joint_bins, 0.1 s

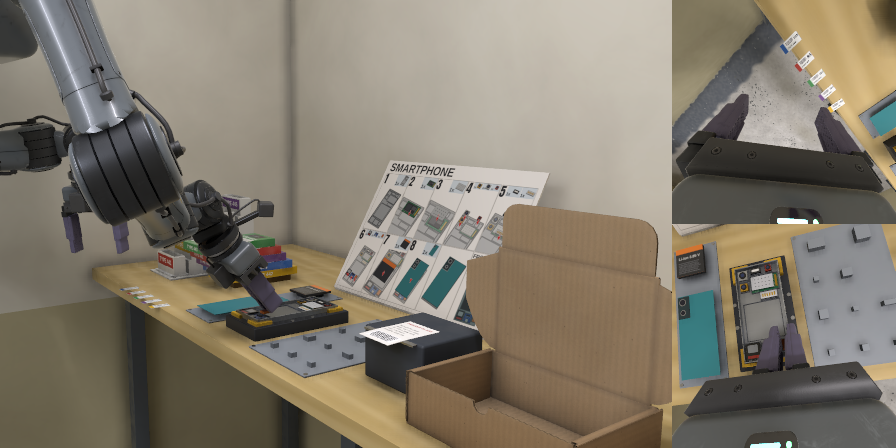R joints 6 36 -62 108 30 -61 -137, 418 -153 878, 61 -3 -79, -4 -100 0, 10. L joints -32 1 1 131 -12 -92 -131, 273 244 928, 12 3 -99, 59 -81 5, 94. Torso joints 571. Base. Camera -178 -1126 1180, 60 79 -15, 80 -60 0

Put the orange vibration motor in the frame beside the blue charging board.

128 128 128 128 128 128 128 26 128 128 128 128 128 128 128 255 128 128 128 128
